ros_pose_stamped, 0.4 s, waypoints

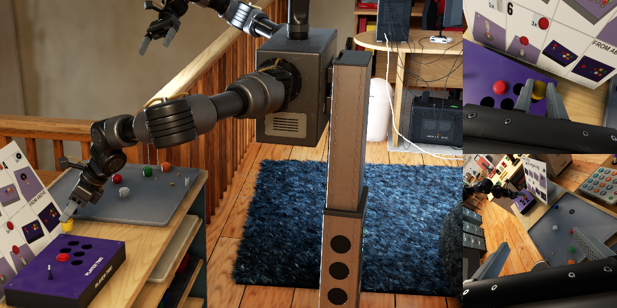R 569 -179 1299, 8 82 -57, 87 -33 -36, 110. L 557 508 998, 57 14 -81, 24 -97 1, 23. Camera -294 1952 1784, 25 -90 -36, -96 -27 0
right_pose: {position: {x: 0.5693, y: -0.1790, z: 1.2986}, orientation: {x: -0.772, y: -0.434, z: -0.267, w: 0.381}}
right_gripper: {position: 0.1100}
left_pose: {position: {x: 0.5566, y: 0.5082, z: 0.9983}, orientation: {x: -0.944, y: -0.115, z: -0.307, w: 0.035}}
left_gripper: {position: 0.0233}

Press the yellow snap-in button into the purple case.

right_pose: {position: {x: 0.5695, y: -0.1791, z: 1.2984}, orientation: {x: -0.772, y: -0.434, z: -0.267, w: 0.381}}
left_pose: {position: {x: 0.5445, y: 0.5456, z: 0.9719}, orientation: {x: -0.942, y: -0.131, z: -0.306, w: 0.044}}
left_gripper: {position: 0.0003}
